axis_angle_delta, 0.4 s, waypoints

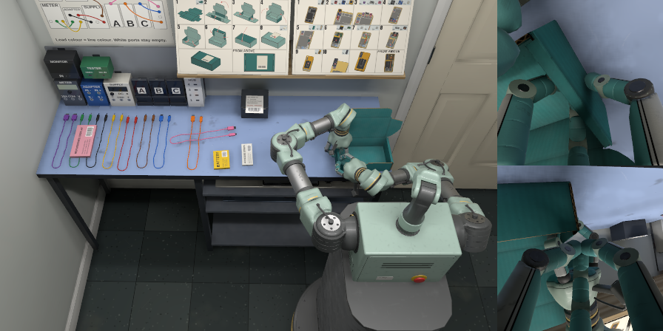R 461 101 889, 77 31 -56, 7 83 55, 0, tips 0 -6 147, 7 4 147, -6 4 148. L 541 101 829, -3 -5 -100, -4 100 -4, 6, tips 0 14 145, 10 -7 142, -3 -6 140. Base. Camera -622 443 2421, 57 1 -82, 1 -100 -1

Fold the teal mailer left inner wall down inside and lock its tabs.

right position: 1.6 0.6 -0.4; rotation: 0.38 0.09 0.92 0.2; thumb: 0.0 0.4 -0.3; index: -0.5 -0.3 -0.3; middle: 0.6 -0.4 -0.4
left position: 0.0 0.2 -0.6; rotation: 0.95 0.03 0.33 0.5; gripper: 0.0; thumb: 0.0 -0.6 -0.2; index: -0.2 0.2 -0.1; middle: 0.0 0.9 -0.1
base: 0.0 0.0 0.0
